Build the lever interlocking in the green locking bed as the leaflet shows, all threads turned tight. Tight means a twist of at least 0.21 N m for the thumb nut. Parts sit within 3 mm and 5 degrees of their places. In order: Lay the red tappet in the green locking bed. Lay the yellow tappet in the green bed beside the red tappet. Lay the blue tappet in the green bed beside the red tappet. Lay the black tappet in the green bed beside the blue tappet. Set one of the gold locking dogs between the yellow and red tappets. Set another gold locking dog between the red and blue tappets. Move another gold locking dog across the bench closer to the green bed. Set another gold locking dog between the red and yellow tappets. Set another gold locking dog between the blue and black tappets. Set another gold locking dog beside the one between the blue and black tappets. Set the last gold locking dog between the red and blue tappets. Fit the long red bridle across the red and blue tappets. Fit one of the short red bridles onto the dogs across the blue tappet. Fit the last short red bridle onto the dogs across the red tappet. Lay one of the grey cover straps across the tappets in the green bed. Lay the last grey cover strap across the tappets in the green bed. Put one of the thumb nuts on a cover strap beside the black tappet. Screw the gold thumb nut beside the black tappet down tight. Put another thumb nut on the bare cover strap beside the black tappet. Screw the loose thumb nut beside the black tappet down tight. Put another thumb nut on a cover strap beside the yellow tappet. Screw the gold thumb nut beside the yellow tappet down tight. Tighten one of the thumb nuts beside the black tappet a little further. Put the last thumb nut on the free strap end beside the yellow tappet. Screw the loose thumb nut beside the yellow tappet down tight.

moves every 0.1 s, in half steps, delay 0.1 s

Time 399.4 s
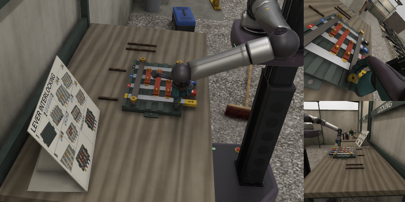C538 R535724543499600500541500591021t515529624i524565625m507566625r490540559l479540554e606635510

R501498503498638499500
R502498501498638499500
R502498501498638499500r499501499l500501499
R502498501498638499500e415474534
R504498502498638499500
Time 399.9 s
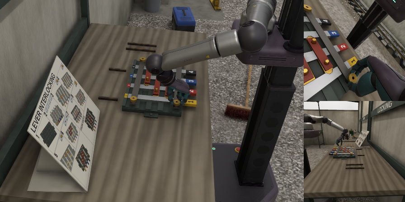C538 R535724543499600501597501525021t515529624i524565625m506566625r490542557l478541552e587633514

R502498501498638499500t501522493r500501499l500501499
R502498501497638501500e458462525
R502498501497638501500
R502498501497638501500
R503498499497638501500e497452512
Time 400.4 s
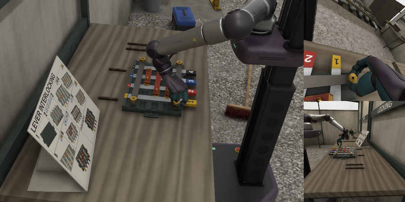C538 R535724543500600500567501426021t515529624i524564625m506565625r490542556l478542551e574624521

R501498498497638501500
R500498500497638501500e524448500
R500498500499638502500
R500498500500638500500e555444490
R500498500500638500500
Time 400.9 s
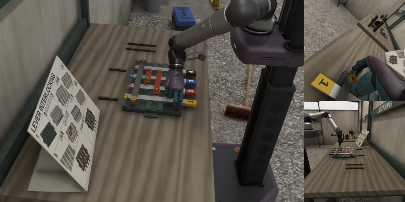C538 R535724543500600500475500403021t515528625i524563625m506564624r490542556l478542551e579613522

R500498500499638502500e586446484
R499498502499638502500
R499498502499638502500e609456483
R499498502499638502500
R499498502499638502500
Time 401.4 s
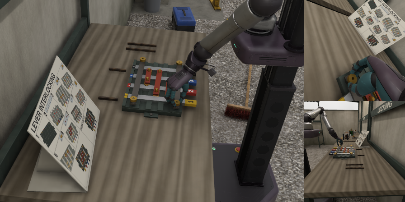C538 R535724543500600500409500458021t515528625i524563625m506564624r490542556l478542551e593604520

R499498502500640500500
R502500501500640500500i499493498m500492497
R502500501500640500500e581542475
R502500501500638500500
R502498501501638498500
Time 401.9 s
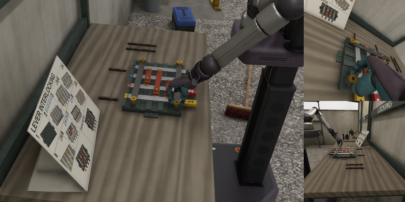C538 R535724543499600499416500554021t514528624i524563625m506565625r490542556l478542551e613604516

R502498501501638498500
R502500501501638498500
R502500501501638498500
R502500501501636498500
R502498501500636496500e392536511
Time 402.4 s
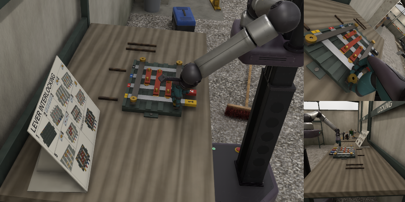C538 R535724543498600499509501600021t514529624i524564625m506566625r490542556l478542551e603615513

R502498501500630496500
R502498501500594496500t504523492i498491497m500489496
hold
R504498502500518500500
hold
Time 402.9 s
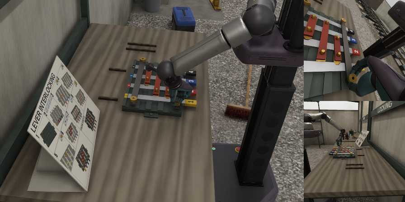C538 R535724543500600500564500577021t515529624i524564625m507566625r490542556l478542551e589619516

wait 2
Rt501512497i499495499m499495498
Rt501500500i500500501m500499500
Rt500498500i500502500m500502500
R502500501t500496500i500504500m501504500
Rt500493500i500508500m500508500r500499502l500499501
Ri500507500m499505500r500497503l501498505
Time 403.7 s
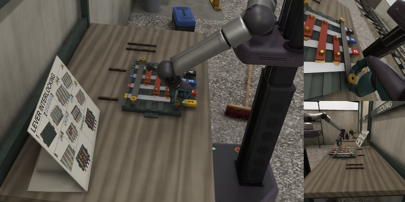C538 R535724543499600500564500576028t515525625i524568625m507569625r490542556l478542551e589619516

Ri500503500r500499506l500499503
Rt500499500r500499504l501499505
R501498503500476500500l501499504
R501498503500434500500r500500502
R504498502500396500500r500500502l500500502
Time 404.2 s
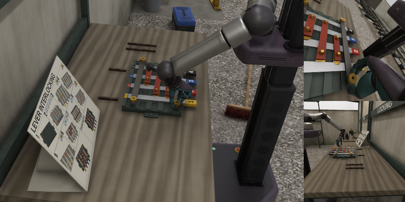C538 R535725543499600500559500580037t515520625i524573626m506573625r490540562l479540558e592618515

R504498500500372500500r500500502
R504498502502364501500r500500502l500500501e613476487
R502498501502360501500r500500502
R502496501502360501500
R502496501502360501500
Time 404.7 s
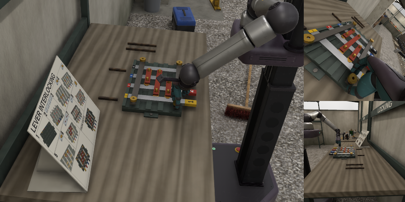C538 R535725543500600499484501599037t515520625i524573626m506573625r490540565l478539559e608614513

R501498503501360503500
R501498503501362503500
R501498503501360503500
R502498501501360503500e424462523
R503498499499360502500e405482521
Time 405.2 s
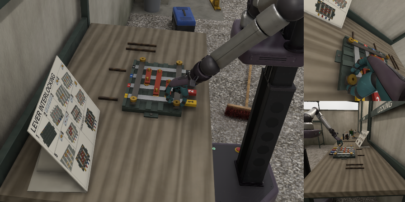C538 R534725543500600501405500531037t515520625i524573626m506573625r490540566l479539559e608602517

R505498498500360500500
R507500499498362499500e390520516
R508500501498362499500
R507500503499362497500e396546517
R505500504499360497500e408550515
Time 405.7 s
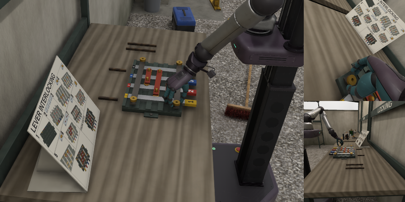C538 R534724542499600501422499438037t515520625i524573626m506573625r490540566l479539559e587605521

R504500506501360498500
R504500506501360498500e435556512
R503498508501362498500
R503498508501362498500e463556503
R501498507501362498500
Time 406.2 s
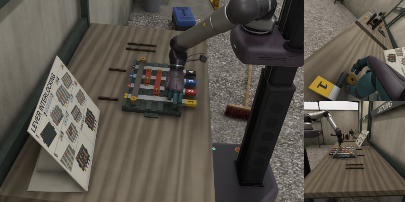C538 R535725542499600501510501400037t515520625i524573626m506573625r490540566l479539559e575616523

R502498505501362498500e491558491
R502498505501362498500
R503498503501362498500
R501498503501362498500e533546475
R501498503500362500500
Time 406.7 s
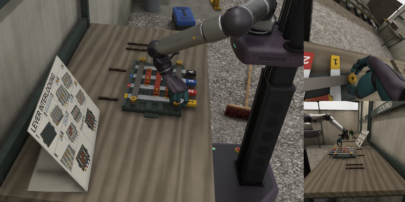C538 R535725543499600500584501445037t515520625i524573626m506573625r490540566l479539559e575624521

R502500501502362501500
R502500501502362501500e580534464
R500498500502362501500
R502498501503364499500
R500498500502364501500
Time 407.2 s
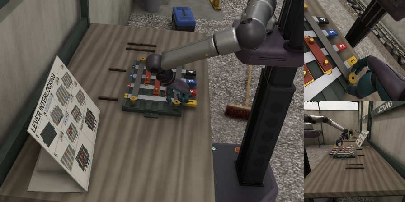C538 R535725543499600499587501549037t515520625i524573626m506573625r490540566l479539559e592632513

R502498501502362501500e623510474
R502498501502362501500
R504498502502362501500
R503498503502386501500
R503498503502428501500
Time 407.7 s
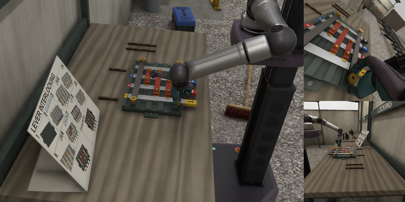C538 R535725542500600500508500600037t515520625i524573626m506573625r490540566l479539559e616632509

hold
hold
R501500503499498502500
hold
hold
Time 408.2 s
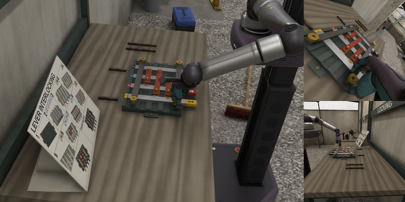C538 R535724543500600500485500599037t515520625i524573626m506573625r490540566l479539559e620631510

R502498501
hold
hold
Rt500506500i500494500m500495500
hold
Rt499506500i500494500m500495500
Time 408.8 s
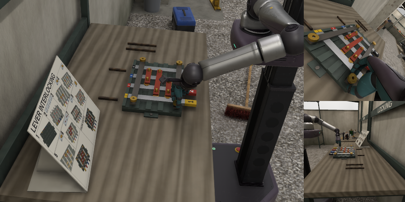C538 R535724543499600500485500599031t516523625i524569626m506570625r490540566l479539559e620631510

Rt499505500i500494500m500495500
Rt500505500i500494500m500495500
Rt500502499i499498499m500499499
Rt501510497i499495498m500496498r500500499l500500499
Rt502519494i498491497m500493497r500500497l500500497
Rt502523492i498488496m499490496l501500497
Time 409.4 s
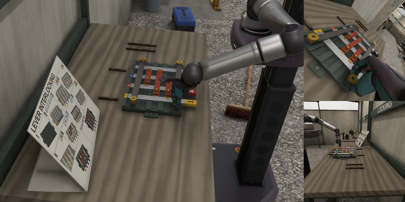C538 R535724543499600500485500599022t515528624i524565626m506566625r490540565l478540559e620631510

Rm499490496r500500497
R501498503500524500500i498487496m500489496r500500497l501501498
R501498503500566500500l501500498e444518499
R501498503498604499500t502521493m500489496r500500497l500500498
R501498503498628499500
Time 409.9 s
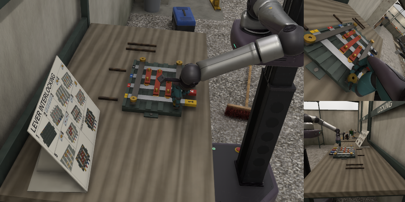C538 R535725543499600500505500600020t515529624i524564625m507566625r490540561l479540555e613633509

R501498503498636499500r500501497l500500498
R501498503499638497500
R502498501498638499500l500501498e381492530
R502498501498638499500
R504498502498638499500i498489497r500501499
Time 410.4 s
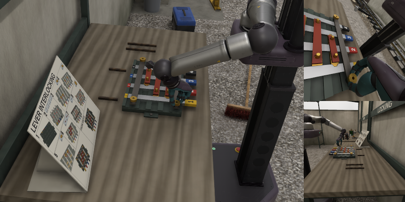C538 R535725543499600500585501552020t515529624i524564625m507566625r490541557l479540552e588632514

R502498501496638498500
R502498501496638498500r499501499l500501499e438470531
R502498501498638499500
R503498499498638499500
R503498499497638501500i498488496r500502499
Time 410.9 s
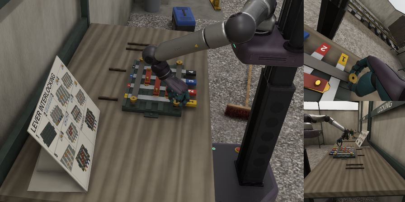C538 R535725543500600500594501466021t515529624i524564626m507566625r490542556l478542551e577627520

R503498499497638501500e492454514
R500498500497638501500
R500498500498638499500
R500498500500638500500e528444502
R500496500500638500500e547444493
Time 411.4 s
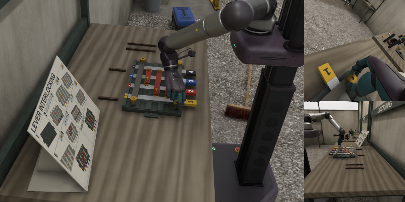C538 R535725543500600500514500401021t516528624i525563625m507564625r490543555l478542551e575615523

R500496500499638502500
R500496500499638502500t501523492i498490497m499492497e577446484
R500498500499638502500
R499496502500638500500e602452482
R499496502500638500500
